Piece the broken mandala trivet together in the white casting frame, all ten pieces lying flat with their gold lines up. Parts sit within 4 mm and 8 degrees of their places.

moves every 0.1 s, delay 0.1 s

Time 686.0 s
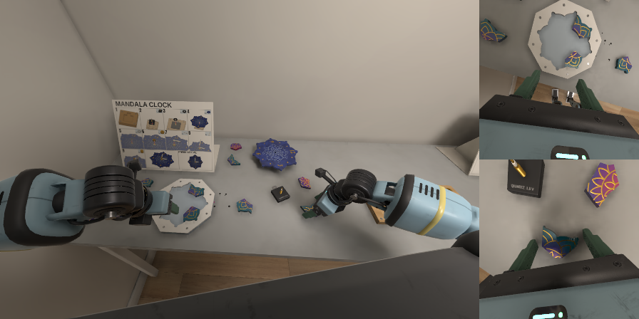C546 R567648330476594522569500572088e633577265 L445613310499595533600500504071e374566263 E491546

hold
R500500500
R500500500500500500492
hold
R500500500500500500492
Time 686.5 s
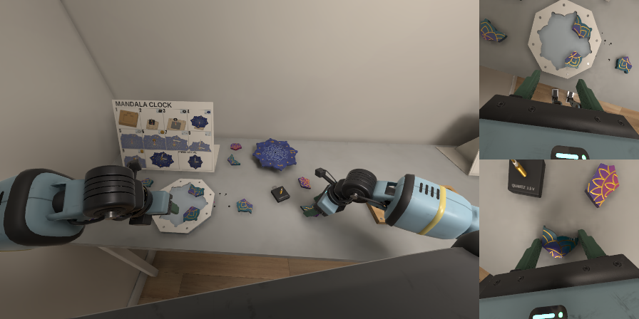C546 R567647330476594522568500573072e633577265 L445613310499595533600500504071e374566263 E491546

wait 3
R500500500500500500492
hold
hold
R500491500500501500500 L510503503
R499480501500504500500 L521506506
R495469506499514499500 L532508510
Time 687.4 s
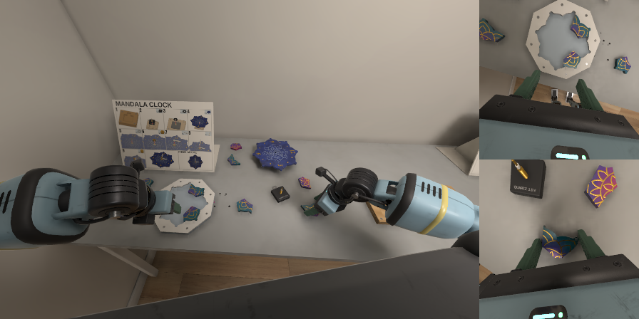C546 R567645330476594523569500572071e634577266 L447614311499595533600499504071e375567264 E491546

R490465511498525499500 L537509511
R486465514499532500500 L535509510
R484467516500535501500e482510523 L527507508
R482470516501533501500e477511527 L515503504
R481473517501529501500
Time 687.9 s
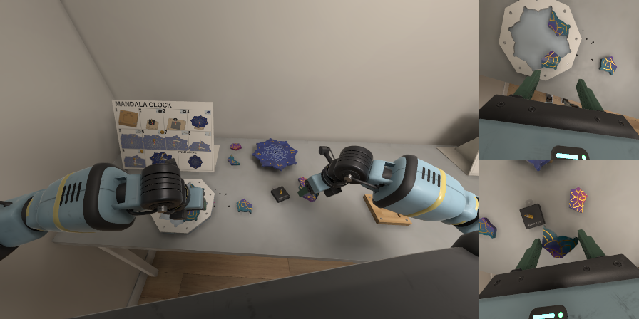C546 R561627337490595530596501529071e629578273 L464618316499595532600500504071e389572277 E491546

R482478514501520501500 L500500500
R486482512501510500500
R492490507500504500500
hold
hold
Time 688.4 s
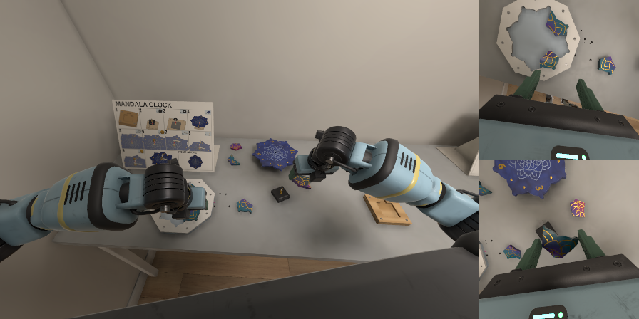C546 R554618343497595532600502504071e619582284 L464618316499595533600500504071e391572277 E491546

hold
B500500502
B501499510
B503498521
B504498532
B505498542
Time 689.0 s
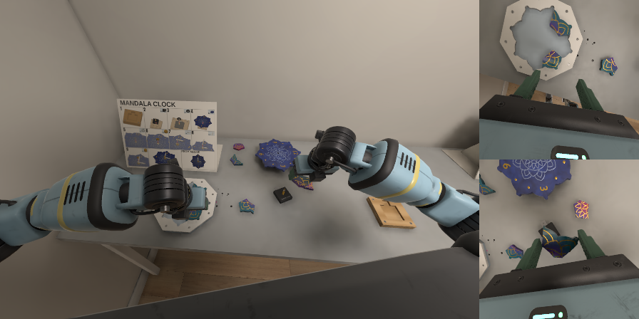C546 R554618343497594533600502504071e618582286 L464618316499595533600500504071e390573277 E491546

B506497552
B507496560
B507496567
B508495572
B509495576
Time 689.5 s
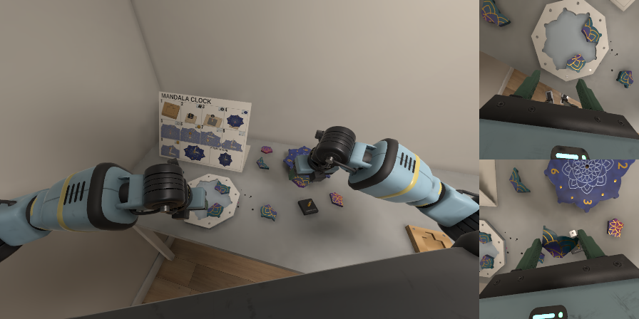C546 R554619343497595532600502504071e618582284 L464618316499595533600500504071e390572277 E491546

B509495579
B509495580
R500500500501500500500 B509495580
B509496577
B509496573
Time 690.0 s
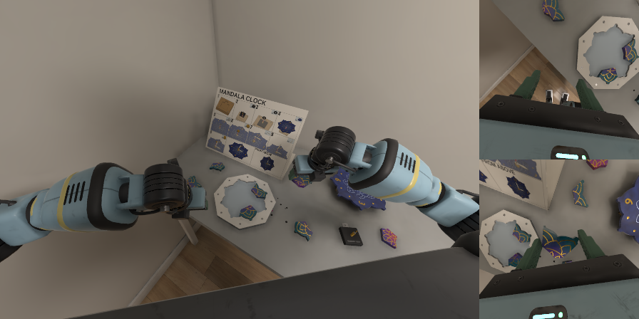C546 R554618343497594533600502504071e618582284 L464618316499595533600500504071e391573277 E491546

B508496567
B507496561
B506497553
B505497543
B504498533
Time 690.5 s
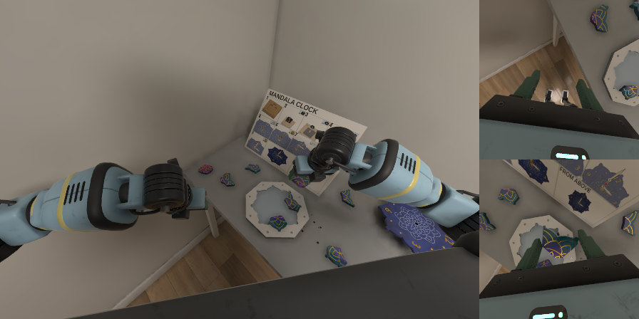C546 R554619343497594533600502504071e618582284 L464618316499595533600500504071e390573277 E491546

B502498523
B501499512
hold
hold
hold
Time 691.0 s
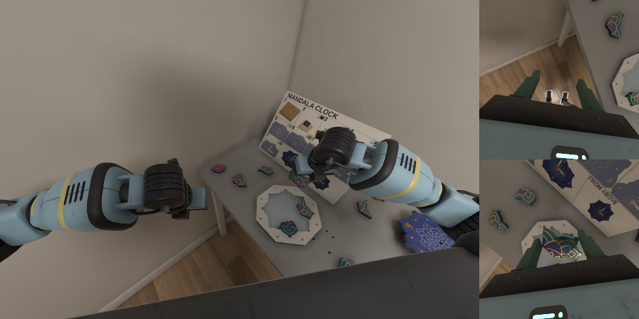C546 R554619343497594533600502504071e619582284 L464618316499595533600500504071e390573277 E491546

hold
R500508499
R499518498
R498528497
R498534497500500499500
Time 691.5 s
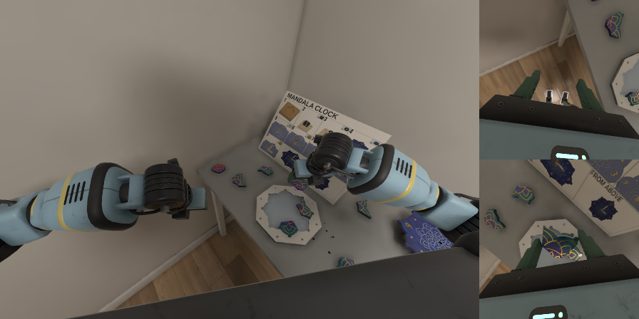C546 R554624342497594533600502504071e619584283 L464618316499595533600500504071e391573277 E491546

R498535497
R498530498500500499500
R499523498
R499516499
R500509500
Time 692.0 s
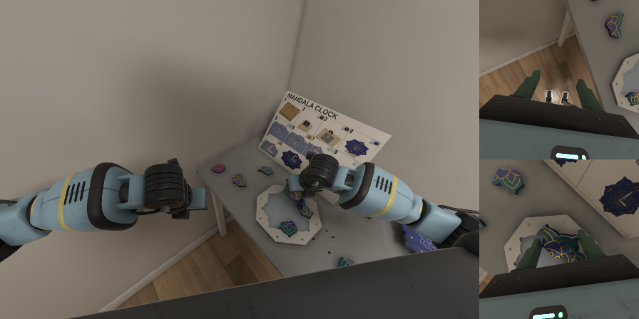C546 R553638341498594533600500504071e617590280 L464618316499595533600500504071e391572277 E491546

R500503500
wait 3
R500501500500499500500
R499503500500498500500
R499504500
R500504500
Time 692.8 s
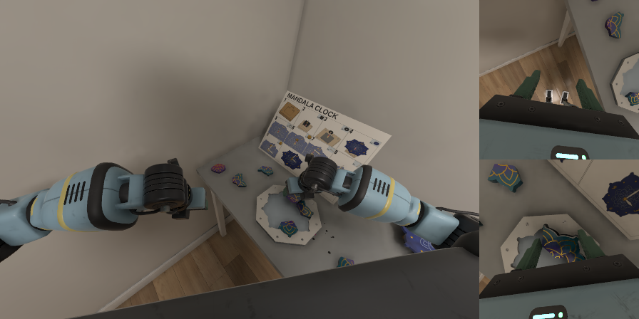C546 R553641341498594533600500506071e617591279 L464618316499595533600500504071e391572277 E491546

hold
hold
R500500500
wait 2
R500501500
R500503500
R500505500
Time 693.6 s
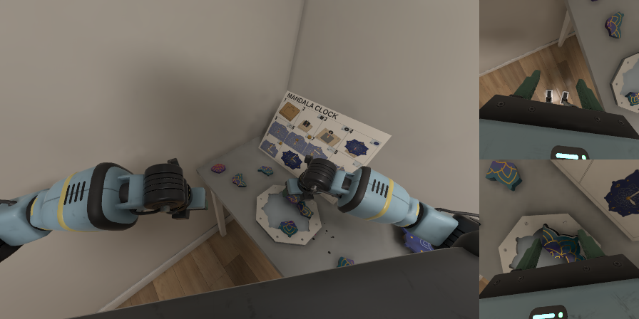C546 R553643341498594533600500506071e617591279 L464618316499595533600500504071e391573277 E491546

hold
R501502499
R500502499
R501503500
R501502501
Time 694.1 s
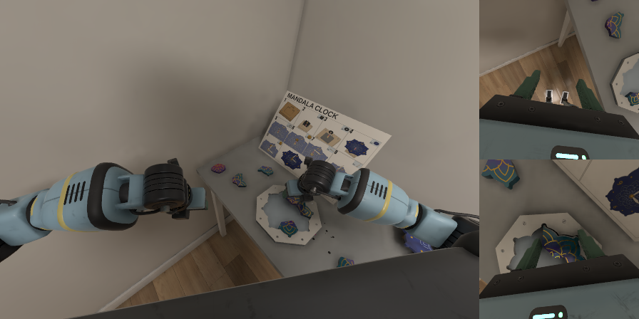C546 R553644341498594533600500506071e617591278 L464618316499595533600500504071e391573277 E491546

R502501501500499500500
R501502501
hold
R500501500
hold
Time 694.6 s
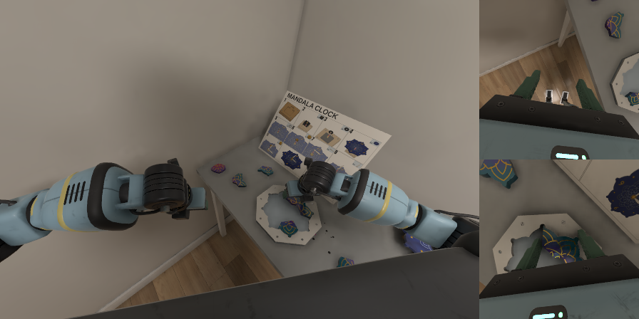C546 R553645341497594533600500507071e617592278 L464618316499595533600500504071e391573277 E491546

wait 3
R500500500500500500514
R500500500500500500506
hold
hold
R501497499
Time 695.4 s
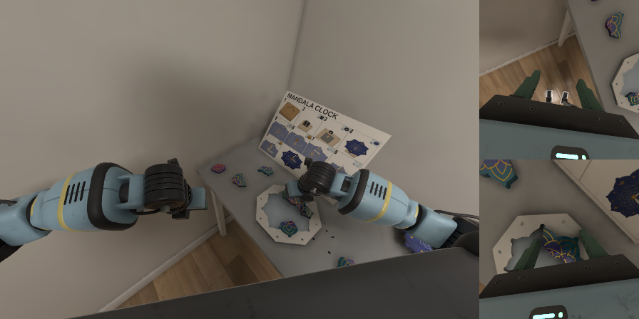C546 R553645341498594533600500507077e617592278 L464618316499595533600500504071e391573277 E491546

R503488498
R511479495500502500492
R525477489500506500500
R539480482499509500492
R547485478499512500500
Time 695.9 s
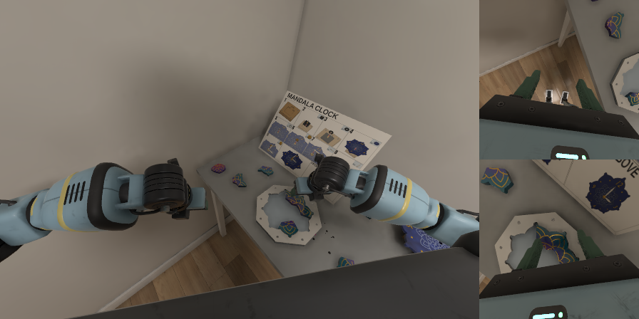C546 R561637337500594533600500501062e622587276 L464618316499595533600500504071e391572277 E491546

R551490478499514500496
R553493480499515500500
R554495484500515500500
R555498490500515500500
R556501495500515500500
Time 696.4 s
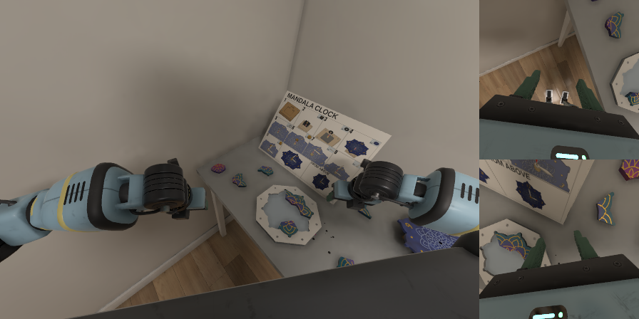C546 R589632327508595531597500475057e639569260 L464618316499595533600500504071e391573277 E491546

R556504501500514500500
R552506507500512500500
R543508513500509499500
R531508516500506499500
R516508516500504500500
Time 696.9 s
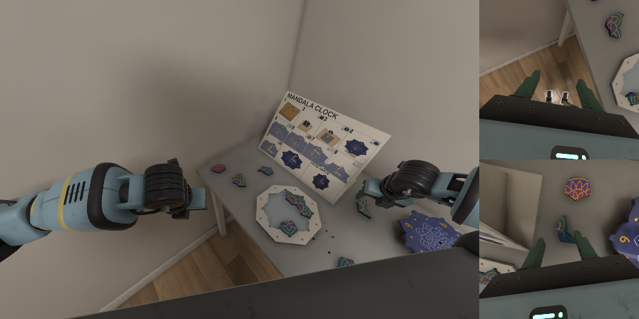C546 R614635330514595529590500455057e644554253 L464618316499595533600500504071e391573277 E491546

R506505514
R501502508
hold
R500500500
hold
hold
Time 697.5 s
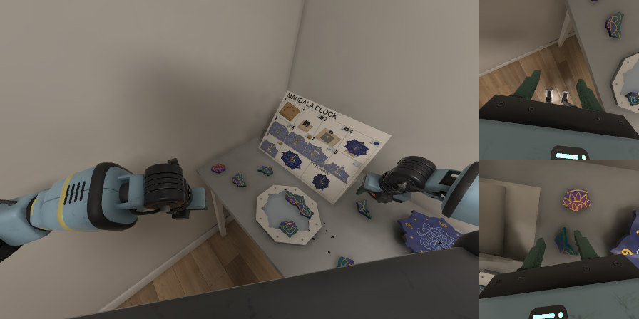C546 R618637335515595529588500452057e643559255 L464618316499595533600500504071e391572277 E491546

R499507499500500500493
R498515499
R498520499e498508503
R499520499
R499517500
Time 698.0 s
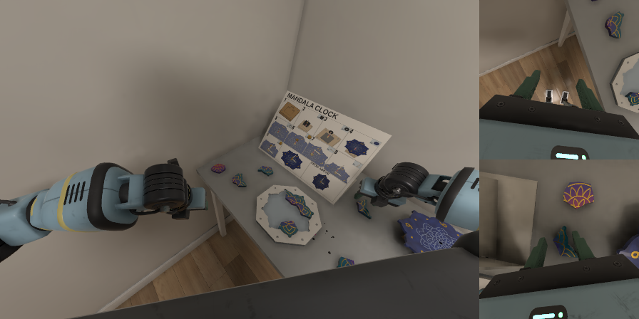C546 R617643334515595528588500452050e642561256 L464618316499595533600500504071e391572277 E491546

R500513499500499500500
R501506500
R500502500
hold
hold
R500500500500500500492
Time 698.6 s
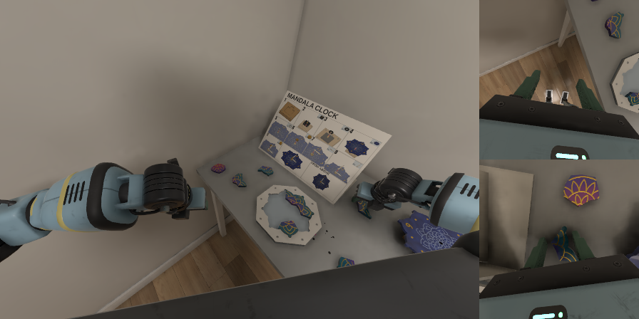C546 R617648334515595529588500453050e641564256 L464618316499595533600500504071e391572277 E491546

hold
R500500500500500500492
hold
R500500500500500500492
hold
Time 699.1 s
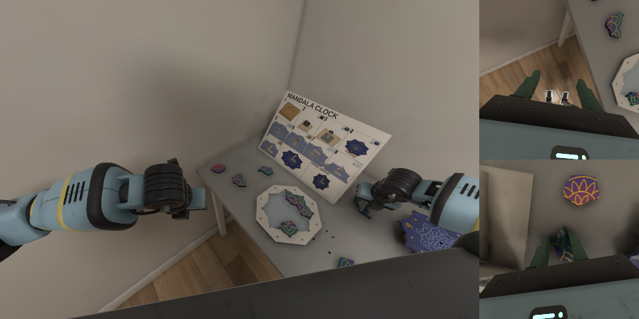C546 R617648334515595529588500453037e641564256 L464618316499595533600500504071e391572277 E491546

R500500500500500500492
hold
R500500500500500500492
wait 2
R499489499499499500500
R495477497499496500500
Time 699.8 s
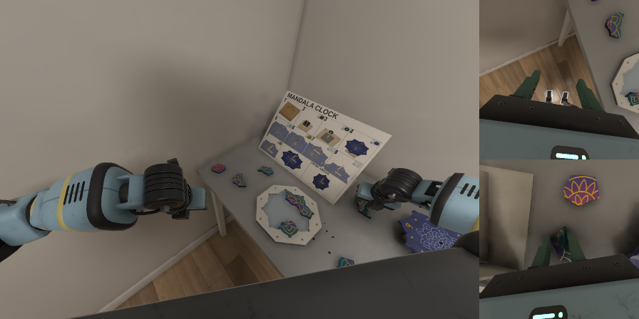C546 R617648334515595528588500453032e641564256 L464618316499595533600500504071e391572277 E491546

R484471488497487499500
R470474478494477498500
R457482475494469496500
R449492479495465495500
R445498488497462493500
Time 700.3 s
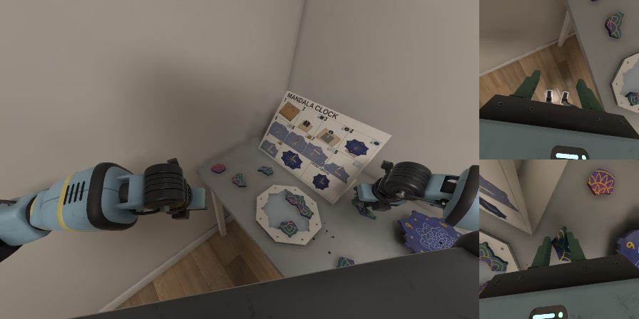C546 R603635325509596526599494489032e643556255 L464618316499595533600500504071e391572277 E491546

R446499497499462491500
R447499504501462491500
R449499508501461492500
R450500510498461495500
R452501510494462498500e477521528
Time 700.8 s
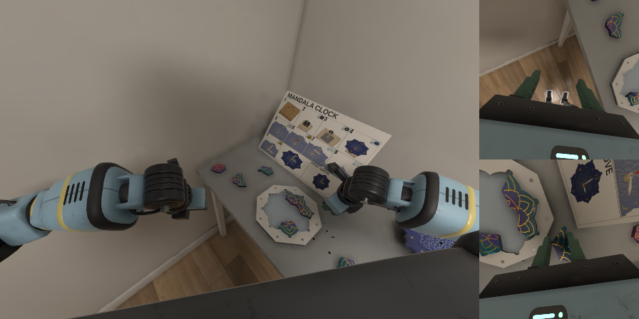C546 R575635326503595530580480557032e636573263 L464618316499595533600500504071e391572277 E491546

R452501511491461503500
R453501512490462507500
R452502514490463511500
R452502517492464512500
R455504518496470510500
